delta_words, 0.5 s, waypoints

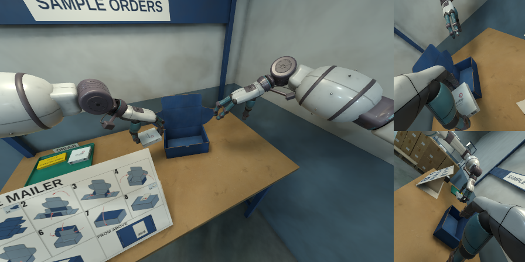R 160 338 510, -25 96 16, -96 -21 -21, 119, tips 21 -14 152, 30 124 155, 6 131 154. L -215 397 441, -9 99 11, -81 -1 -58, 80, tips 21 -8 153, 30 -108 155, 5 -108 154. Base. Head 3 40. Camera 570, 0 64 77, 100 0 0

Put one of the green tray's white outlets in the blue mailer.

R up 1 tipaway 0i500505498m500500500 L right 170 down 40 away 85 cw 21 close 15t502465496i500522498m500513498 B500500500
